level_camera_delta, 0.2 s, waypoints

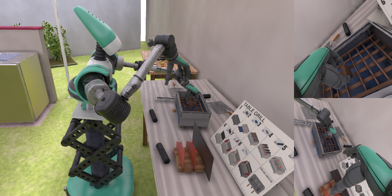R 142 325 836, 0 100 0, 76 -1 65, 96, tips 15 -12 123, 21 106 124, 4 106 125, -13 107 122, -28 104 102. L 313 587 1105, 1 100 0, -100 1 5, 18, tips 15 -24 124, 15 -70 125, 6 -44 63, -10 -42 56, -22 -41 51. Base. Camera 709, 1 45 89, 100 -2 0

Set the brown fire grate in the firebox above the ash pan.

R499499500500500500500 L499507500500500500485t504461484i506538483m500500500r500500500l500500500 B500500500
